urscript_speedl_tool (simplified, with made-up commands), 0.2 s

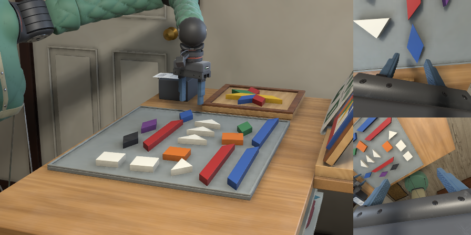R -165 60 1196, 0 100 0, -63 0 -77, 110. L 46 439 1629, 0 100 0, -78 0 62, 58. Camera 508, 0 29 96, 100 0 0

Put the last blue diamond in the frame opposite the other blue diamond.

right: speedl(in_tool([0.000, 0.001, 0.000, 0.00, 0.00, 0.00]), a=5)
right: rq_move(0)
left: speedl(in_tool([0.060, 0.002, 0.025, 0.00, -0.02, 0.08]), a=5)
left: rq_move(120)
